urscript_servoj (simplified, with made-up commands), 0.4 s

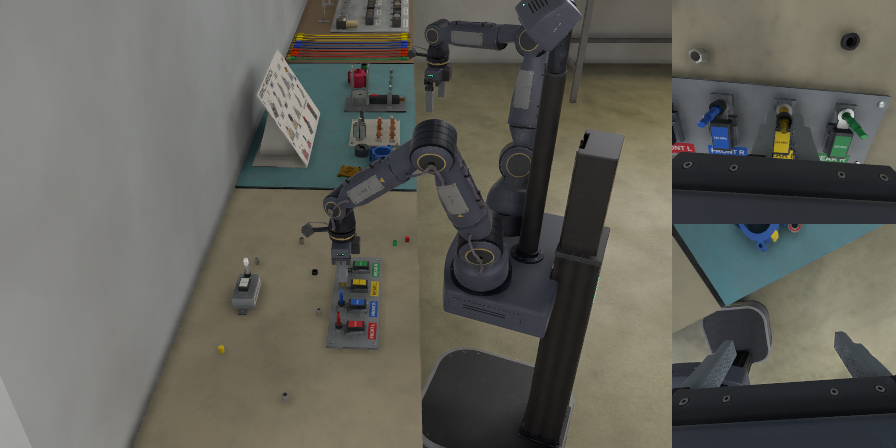R joints -12 3 -27 89 -18 83 -14, 377 -389 246, 0 0 -100, 0 -100 0, 110. L joints 15 16 2 115 -27 48 26, 381 314 53, -1 0 -100, 35 -94 0, 16. Torso joints 497. Base. Camera -231 1576 1177, 37 -74 -57, -90 -43 -3
right: servoj([-0.2042, 0.0447, -0.4717, 1.5598, -0.3201, 1.4533, -0.2409])
right: rq_move(0)
left: servoj([0.2618, 0.2777, 0.0355, 2.0005, -0.4775, 0.8444, 0.4470])
left: rq_move(217)
set_torso([0.497])
set_base([0.000, 0.000, 0.0000])

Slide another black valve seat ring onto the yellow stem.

left: servoj([0.2673, 0.3219, 0.0194, 2.0179, -0.5018, 0.7809, 0.4645])
left: rq_move(223)
set_base([0.000, 0.000, -0.0001])
